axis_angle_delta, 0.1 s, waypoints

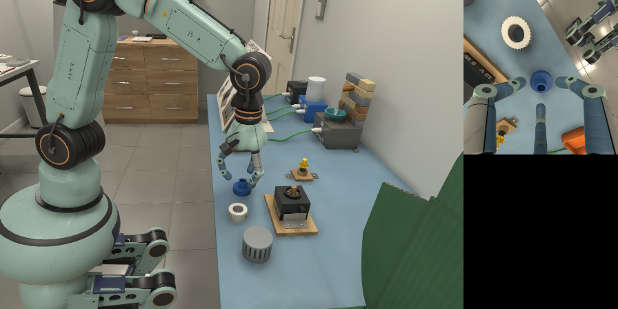R 377 -216 48, 0 0 -100, -16 99 0, 55, tips 0 -36 146, 31 18 146, -30 18 146. Base. Camera 148 -725 431, 31 81 -50, 94 -33 4

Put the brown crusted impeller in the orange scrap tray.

position: 1.7 -2.7 3.9; rotation: 0.35 0.87 0.33 0.1; thumb: 0.0 0.0 0.0; index: 0.0 0.0 0.1; middle: -0.1 0.0 0.1
base: 0.0 0.0 0.0
